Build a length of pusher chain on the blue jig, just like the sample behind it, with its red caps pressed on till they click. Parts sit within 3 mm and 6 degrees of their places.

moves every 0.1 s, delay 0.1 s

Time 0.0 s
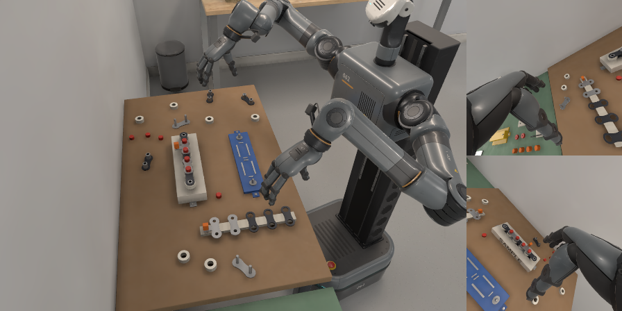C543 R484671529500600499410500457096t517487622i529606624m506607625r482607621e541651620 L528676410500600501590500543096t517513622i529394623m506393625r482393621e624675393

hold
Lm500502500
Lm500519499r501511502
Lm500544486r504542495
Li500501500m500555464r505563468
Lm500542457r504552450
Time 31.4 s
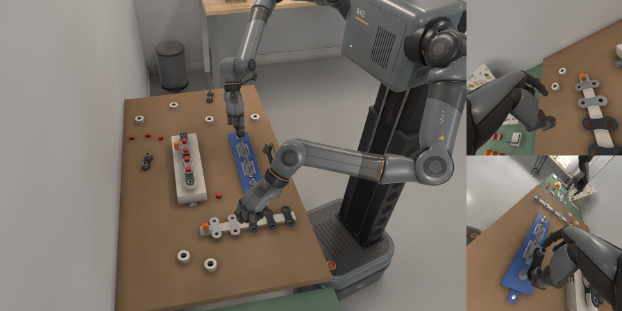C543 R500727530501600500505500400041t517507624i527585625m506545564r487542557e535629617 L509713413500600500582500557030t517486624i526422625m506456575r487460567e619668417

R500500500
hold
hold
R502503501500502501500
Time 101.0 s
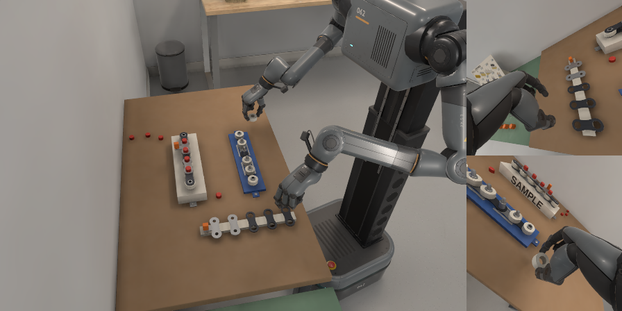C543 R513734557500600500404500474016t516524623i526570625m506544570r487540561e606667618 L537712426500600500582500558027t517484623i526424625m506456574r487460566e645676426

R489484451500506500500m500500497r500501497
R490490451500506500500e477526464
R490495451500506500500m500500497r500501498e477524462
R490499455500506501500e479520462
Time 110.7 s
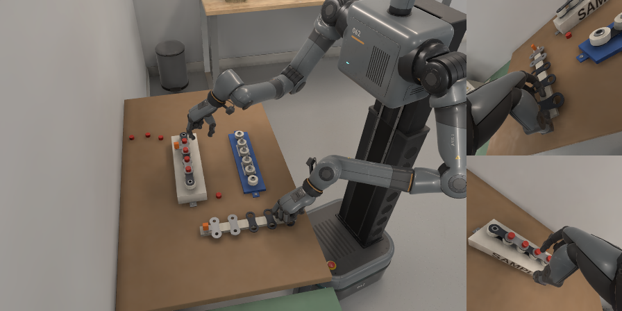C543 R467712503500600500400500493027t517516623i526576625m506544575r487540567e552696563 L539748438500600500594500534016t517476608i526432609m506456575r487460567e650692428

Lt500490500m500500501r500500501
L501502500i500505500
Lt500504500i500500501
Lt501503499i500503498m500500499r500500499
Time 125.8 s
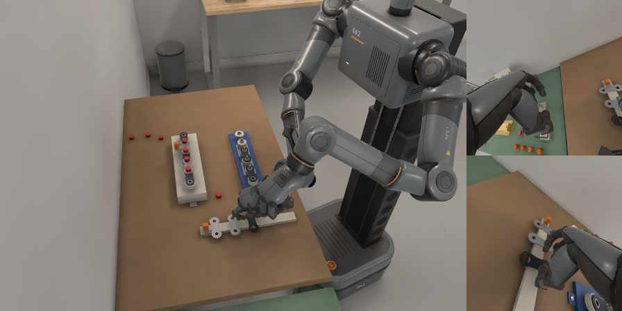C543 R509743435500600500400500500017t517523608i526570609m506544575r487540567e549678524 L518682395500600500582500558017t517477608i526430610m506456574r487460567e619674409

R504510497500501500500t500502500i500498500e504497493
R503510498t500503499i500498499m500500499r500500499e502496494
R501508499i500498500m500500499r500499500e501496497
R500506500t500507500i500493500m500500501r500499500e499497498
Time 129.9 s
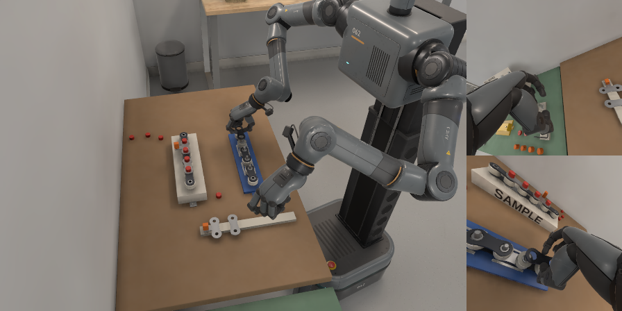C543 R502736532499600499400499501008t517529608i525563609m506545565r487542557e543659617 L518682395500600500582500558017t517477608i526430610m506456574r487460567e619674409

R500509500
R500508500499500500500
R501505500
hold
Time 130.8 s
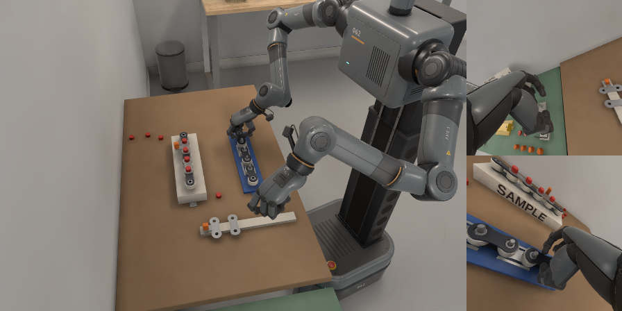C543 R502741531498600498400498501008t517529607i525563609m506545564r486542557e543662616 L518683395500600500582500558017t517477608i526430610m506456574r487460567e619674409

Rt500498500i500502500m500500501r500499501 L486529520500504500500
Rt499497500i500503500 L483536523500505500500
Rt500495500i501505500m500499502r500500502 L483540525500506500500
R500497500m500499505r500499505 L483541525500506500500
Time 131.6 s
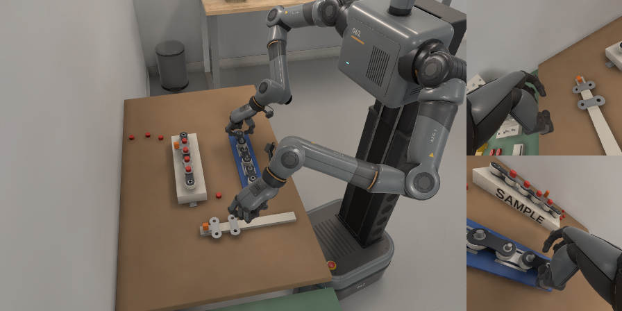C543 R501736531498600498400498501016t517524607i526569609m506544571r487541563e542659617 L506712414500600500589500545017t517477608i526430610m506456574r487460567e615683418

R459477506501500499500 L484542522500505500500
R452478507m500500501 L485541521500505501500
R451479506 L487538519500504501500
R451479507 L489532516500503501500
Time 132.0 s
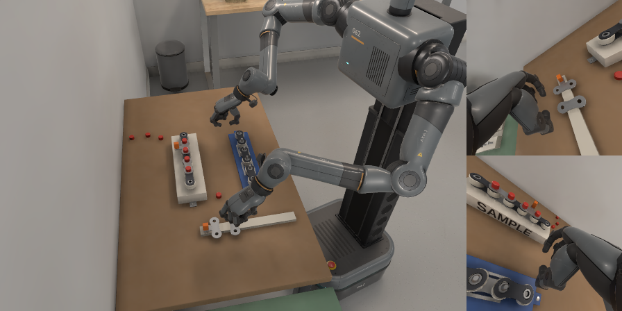C543 R485726534499600499400499500016t517524607i526569609m506544574r487540566e538651617 L499730424500600500592500538017t517477608i526430610m506456574r487460567e611687425

R452479507501501500500e488487492 L492523511500503501500
R453479507 L495516508
R455481506500500500500 L497508504
R462486505 L499503501500500500500
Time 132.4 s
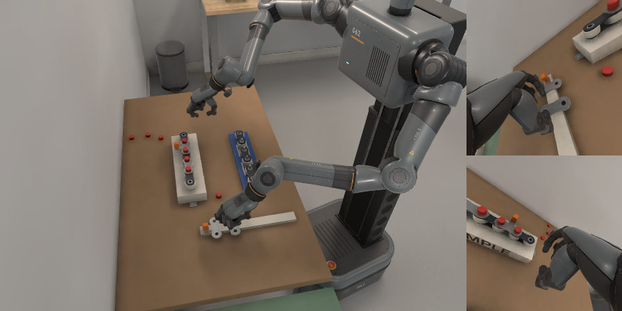C543 R463717537500600500400500501016t517524607i526569609m506544575r487540566e533646614 L495742429500600500594500535017t517477608i526430610m506456574r487460567e608689430

R471489504500500500500
R481493503
R490496502 L501499500
hold
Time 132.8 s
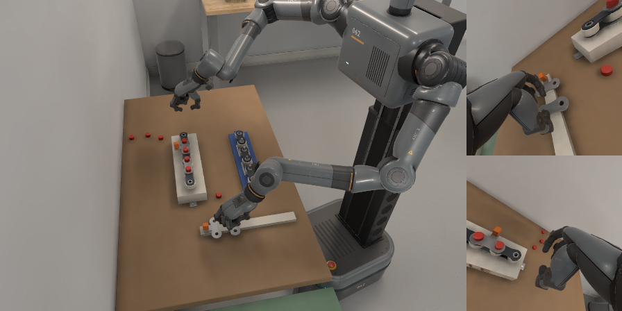C543 R450712539500600500400500501016t517524607i526569609m506544575r487540566e530646610 L495742430500600500594500535017t517477608i526430610m506456574r487460567e607689430

R500500500
hold
L500501500
L500507501
L501514502t500498500i500502499
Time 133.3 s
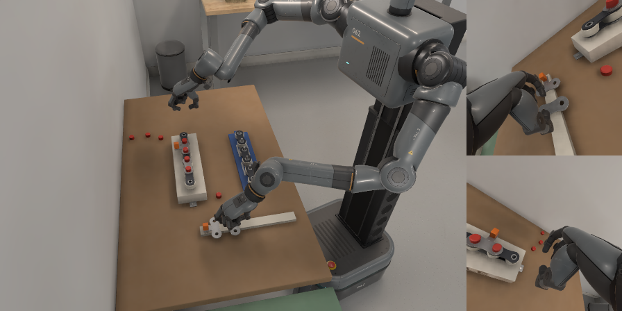C543 R449712539500600500400500501016t517524607i526569609m506544575r487540566e530646610 L495742430500600500594500535017t517477608i526430610m506456574r487460567e608689430

L501515501i500503499r500500499
L500512500r500501500
L500507500t500493500i499507500r500501500
Lt500490500i499505500r500500501
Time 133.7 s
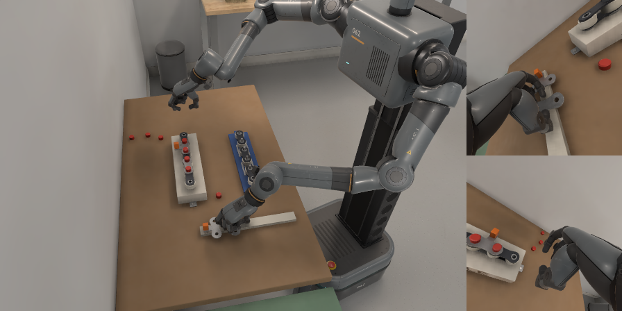C543 R449712539500600500400500501016t517524607i526569609m506544575r487540566e530646610 L495748430500600500594500535015t517475608i526433609m506456574r487460566e607690432

Li499505500
Lt501503499i500501499r500499500
Lt501502498i499505497m500501499r500500498
Lm500501497r500500497
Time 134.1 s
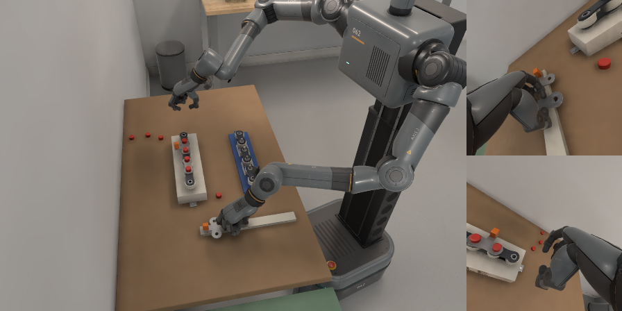C543 R450712539500600500400500501016t517524607i526569609m506544575r487540566e530646610 L495748430500600500594500535008t517470608i526436610m506456574r487460567e607690432

Lt501498499i500503499r500500497
L501498501m500500497r500500497
L500497500m500500498e500498496
L500494501t500497499i500504499m500499498r500499498
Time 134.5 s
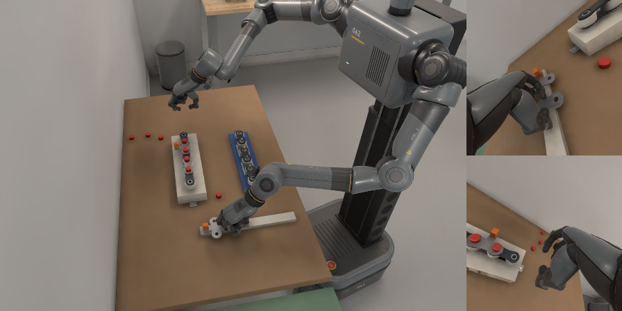C543 R449712539500600500400500501016t517524607i526569609m506544575r487540566e530646610 L495748430500600500594500535008t517472607i525438608m506457571r487460564e607690432

L501486505t500496499i500505499m500500498r500499498
L503479513t500495499i499506498m500500497r500499498
L507479530t500494498i499507497m500500497r500499498
L510483545
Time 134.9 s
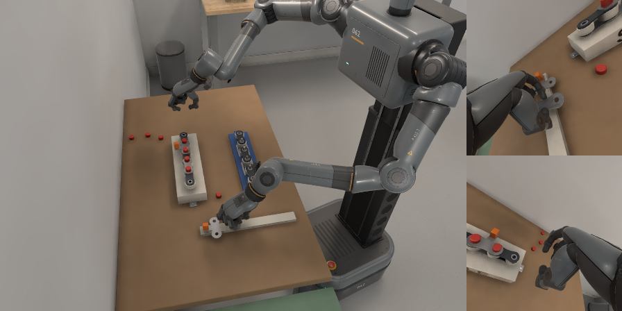C543 R449712539500600500400500501016t517524607i526569609m506544575r487540566e530646610 L496743433500600500594500535008t517472608i525438609m506456568r487459561e608690431

L511485552t501492497i499508496m500499498r500499497
L511486553
L511487553m500499498
L511487552e497506517
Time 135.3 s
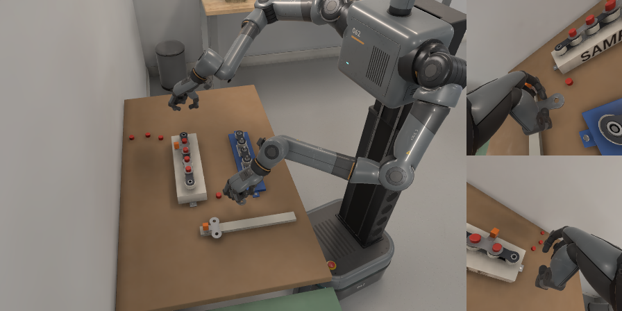C543 R449712539500600500400500501016t517524607i526569609m506544575r487540566e530646610 L501736454500600500594500535009t517472608i525438609m506455566r487458558e611694437

L511490553e495505518
L511494553e494504519
L510500549e491500510
L509505543e488496502
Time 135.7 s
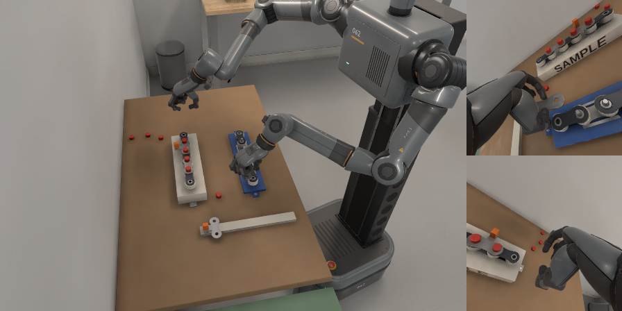C543 R449712539500600500400500501016t517524607i526569609m506544575r487540566e530646610 L506732477500600500594500535009t517472608i525438609m506455564r486457558e609696445

L507507531e488495499
L504507520e493497501
L503504509
hold
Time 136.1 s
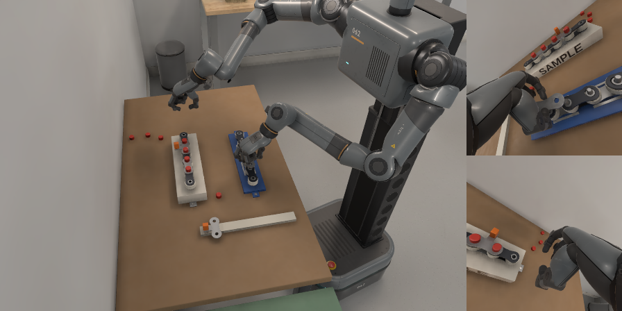C543 R449712539500600500400500501016t517524607i526569609m506544575r487540566e530646610 L509734491500600500594500535009t517472608i525438609m506455564r486457558e605695446

L500500500
hold
hold
L498501502503498500500
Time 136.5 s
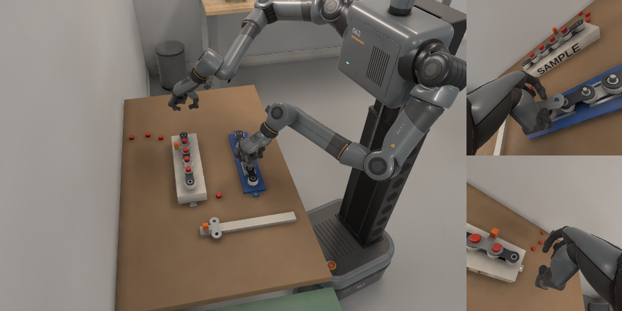C543 R449712539500600500400500501016t517524607i526569609m506544575r487540566e530646610 L509735492500600500594500535009t517472608i525438609m506455564r486457558e605695446

L497503504505497500500
L498506504504498500500
L499508503
L500509501501500500500
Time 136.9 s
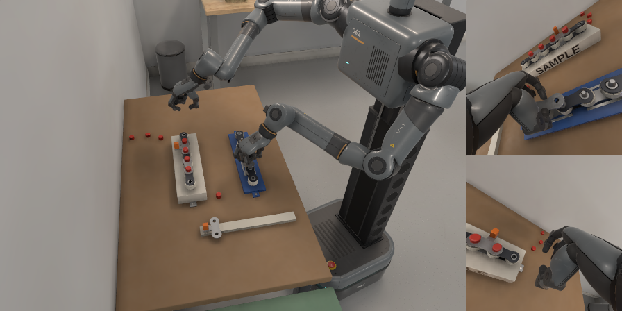C543 R449712539500600500400500501016t517524607i526569609m506544575r487540566e530646610 L508736493500600505593498537009t517472608i525438609m506455564r486457558e605695447

L500508500
L500505499
hold
hold
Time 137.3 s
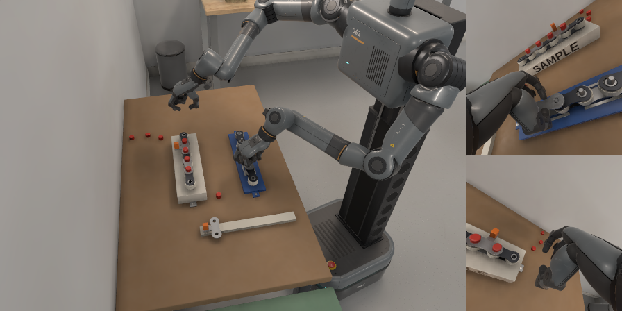C543 R449712539500600500400500501016t517524607i526569609m506544575r487540566e530646610 L508739494500600506593498537009t517472608i525438609m506455564r486457558e606696448

L500503500
L500507500t501493497i500506497m500500499r500500499
Lt500498499i500502499
Lt500501500i500499500m500500501r500500501
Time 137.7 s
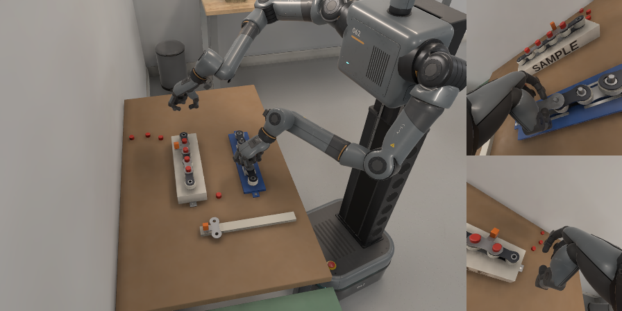C543 R449712539500600500400500501016t517524607i526569609m506544575r487540566e530646610 L508741494500600506593498537009t517472608i525438609m506455564r486457557e606696448

Lt500502500i500499500m500500501r500500501
Lt500503500i500498500
L500500500t500503500i500497500
L500498500t500504500i500494500m500500501r500501501
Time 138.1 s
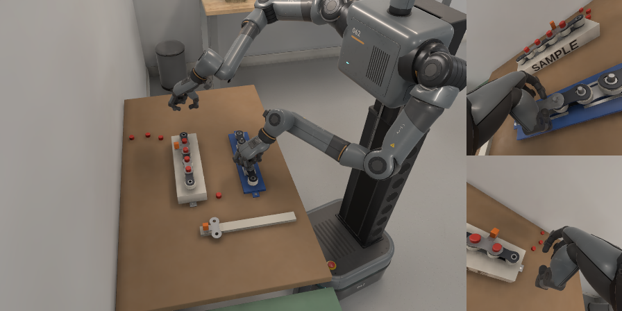C543 R449712539500600500400500501016t517524607i526569609m506544575r487540566e530646610 L508741494500600506593498537011t517474608i525437609m506455565r486457558e606696448

L501490500t500502500m500501505r500501504
L500481500m500500506r500502506e496497496
L500476500t501499500m500500506r500501506e491493490
L500475500m500500505r500501505e489491487
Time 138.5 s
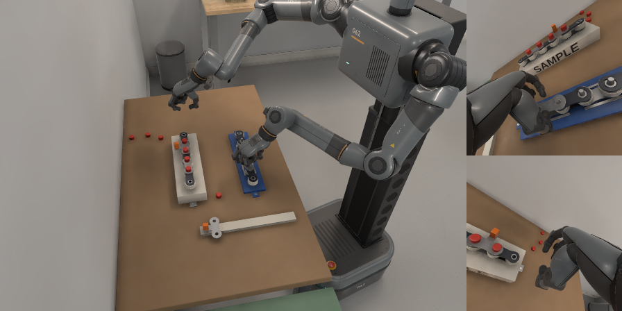C543 R449712539500600500400500501016t517524607i526569609m506544575r487540566e530646610 L508737494500600506593498537017t516477608i526432609m506456569r487459561e605695447

L500478500m500501504e491493491
L500484500
L501492500
Lm500500501
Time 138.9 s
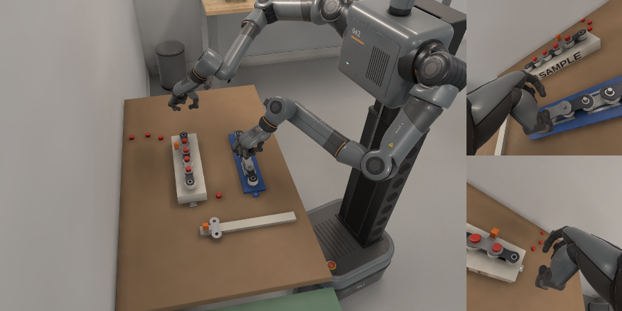C543 R449712539500600500400500501016t517524607i526569609m506544575r487540566e530646610 L508728493500600506593498537016t517476608i526431609m506456574r487460566e602693444

hold
hold
Lt500501501i500499502
Lt500506508i501492510
Lt499519515i501478516
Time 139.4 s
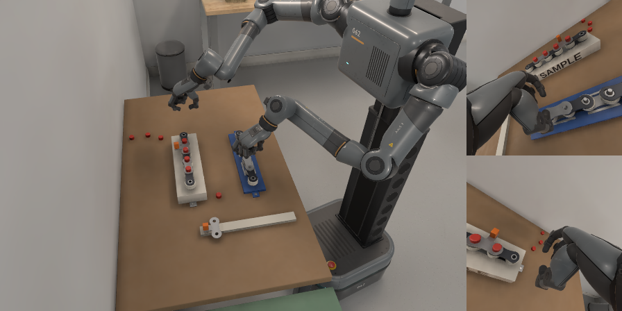C543 R449712539500600500400500501016t517524607i526569609m506544575r487540566e530646610 L508728493500600506593498537017t517477608i526430611m506456575r487460566e602693444

Lt499530513i502471512
Lt500528506i502476504
hold
Lt501508499i501494499
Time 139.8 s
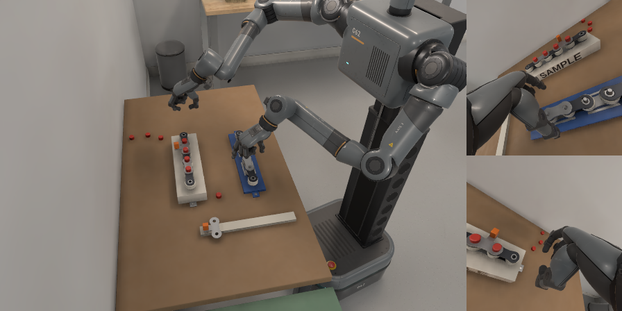C543 R449712539500600500400500501016t517524607i526569609m506544575r487540566e530646610 L508727493500600506593498537063t516507623i529398625m506456575r487460566e602693444

Lt500504499
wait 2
L494497488t500494502i499505501
L487495475499499500500t500488502i499511501
L481495463t500488501i499510500
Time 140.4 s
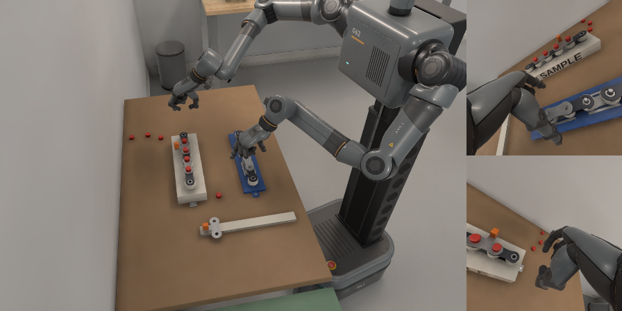C543 R449712539500600500400500501016t517524607i526569609m506544575r487540566e530646610 L507727492500600506593498537068t517512622i529398625m506456575r487460566e601692443

L478495456499499500500t500488500i499507499
L477496453499499500500t500490500i499507499e493487482
L476497452t500488500i499511500
L476500452499499500500t500488500i499511500
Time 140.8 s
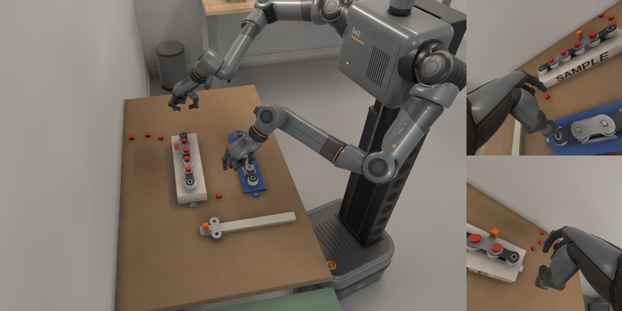C543 R449712539500600500400500501016t517524607i526569609m506544575r487540566e530646610 L498725474500600504592498539046t517496624i527410625m506456575r487460566e599688437

L476503453t500490500i499511500
L476504453498499501500t500491500i499512500
L476506453t500493500i500505500
L477509454499499501500t500494500i500505500
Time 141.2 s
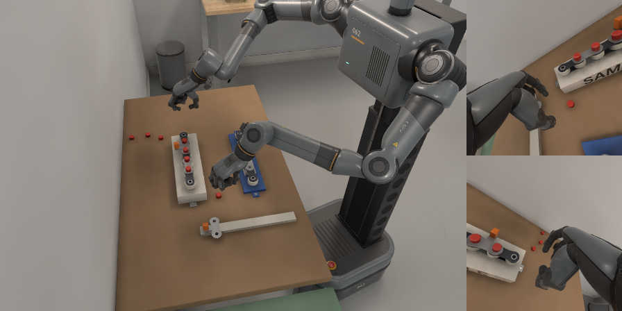C543 R449712539500600500400500501016t517524607i526569609m506544575r487540566e530646610 L487726453501600502592499540026t517483624i526425625m506456575r487460566e595683432

L477511455499499501500t500500499i500506499m500500499
L480512459499499501500t500500499i500503500m500500499
L482511465499499500500t500499500i500502500m500501500
L487509475499499500500t500493500i499505499m500500499r500500499
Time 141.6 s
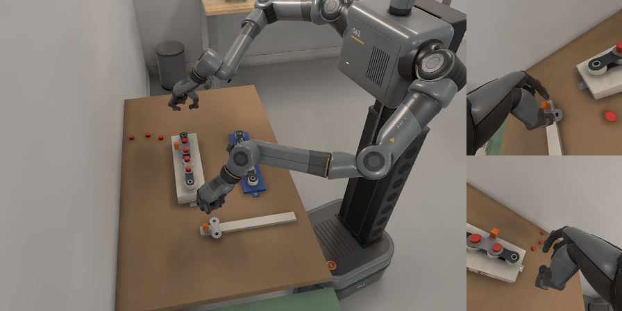C543 R449712539500600500400500501016t517524607i526569609m506544575r487540566e530646610 L477731434500600501591499541019t517480623i525432625m506456574r487460566e589677431

L491506483t500501501i500499500m500500501r500500501
L496504492t500499500
L499501498t500501500m500500501r500500501
hold
